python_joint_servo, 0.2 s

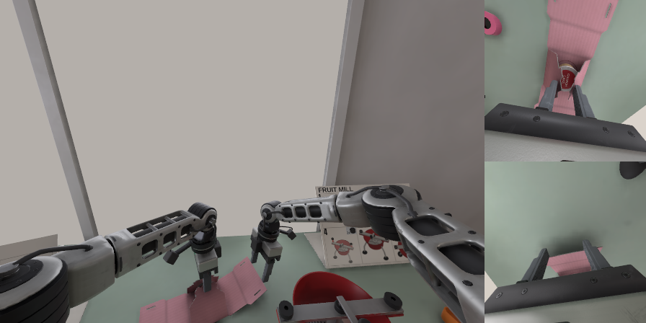R joints 90 39 -116 71 -69 61 -70, 528 -243 55, -1 20 -98, -100 -7 0, 66. L joints 83 -9 -98 46 -91 81 -31, 516 -65 92, 0 1 -100, 100 7 0, 31. Torso joints 431. Base. Camera 127 -32 552, 90 -34 -27, -35 -94 0
right.servo_j([1.575, 0.687, -2.032, 1.238, -1.197, 1.059, -1.217])
right.gripper.move(0.066)
left.servo_j([1.452, -0.160, -1.702, 0.799, -1.581, 1.419, -0.534])
left.gripper.move(0.031)
torso.move(0.431)
base.move(0.000, 0.000, 0.000)

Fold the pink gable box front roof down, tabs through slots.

right.servo_j([1.563, 0.735, -1.958, 1.238, -1.099, 1.086, -1.300])
left.servo_j([1.451, -0.159, -1.700, 0.799, -1.580, 1.414, -0.533])
left.gripper.move(0.027)
